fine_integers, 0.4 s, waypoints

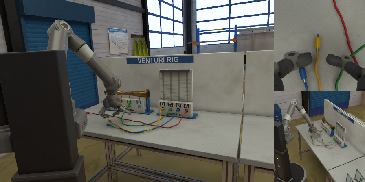R 519 -181 49, 45 15 -88, 41 -91 6, 26, tips 0 -26 157, 30 123 158, 0 23 160, -30 125 157. Base. Camera -824 -316 479, 98 -4 -20, -5 -100 -6
51899,-18148,4872,-29305,-6597,-7496,2578,0,-2564,15746,3034,12339,15824,0,2345,15963,-3034,12485,15689,0,0,0

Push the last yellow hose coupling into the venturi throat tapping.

52347,-17930,4085,-29367,-6501,-7531,2594,0,-2547,15751,3034,12532,15686,0,2337,15971,-3034,12492,15703,13,0,2
